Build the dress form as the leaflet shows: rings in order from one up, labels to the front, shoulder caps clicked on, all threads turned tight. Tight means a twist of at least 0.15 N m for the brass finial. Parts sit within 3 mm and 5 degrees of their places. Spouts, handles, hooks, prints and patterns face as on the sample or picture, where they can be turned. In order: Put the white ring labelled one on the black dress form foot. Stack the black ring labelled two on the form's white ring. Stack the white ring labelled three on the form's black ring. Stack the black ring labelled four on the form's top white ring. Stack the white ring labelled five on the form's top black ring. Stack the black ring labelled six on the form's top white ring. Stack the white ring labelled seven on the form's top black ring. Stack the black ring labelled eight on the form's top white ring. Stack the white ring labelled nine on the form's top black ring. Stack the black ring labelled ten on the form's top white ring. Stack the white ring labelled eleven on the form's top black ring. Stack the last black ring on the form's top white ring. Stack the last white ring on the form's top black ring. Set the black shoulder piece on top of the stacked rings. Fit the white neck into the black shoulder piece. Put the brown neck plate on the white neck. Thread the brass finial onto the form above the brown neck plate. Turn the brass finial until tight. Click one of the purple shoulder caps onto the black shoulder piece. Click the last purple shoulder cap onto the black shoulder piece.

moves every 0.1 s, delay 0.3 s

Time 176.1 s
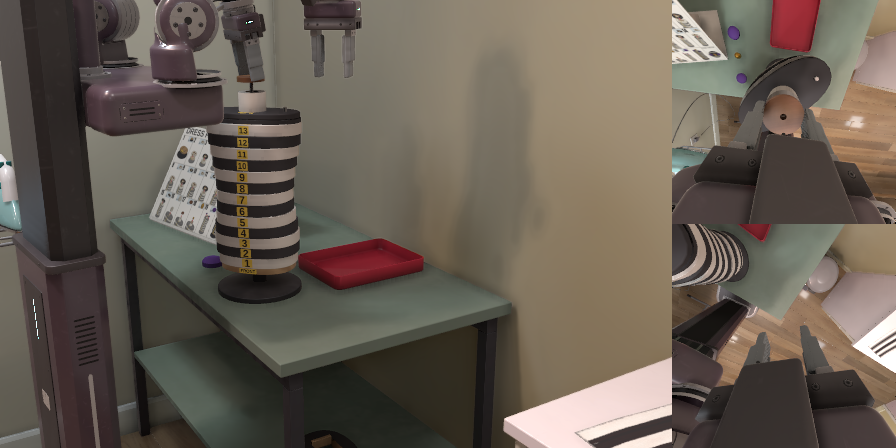C516 R498533617500600500596500472045e446432605 L456540670516598508547500412054e400434675

hold
hold
hold
L499501500500500500518
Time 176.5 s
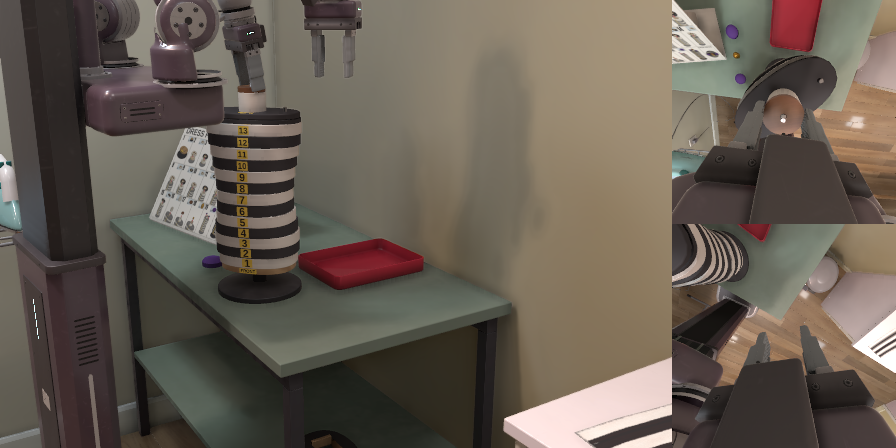C516 R498533617500600500596500472045e446432605 L456545670516598508547500412054e403435674

hold
hold
hold
L499494501
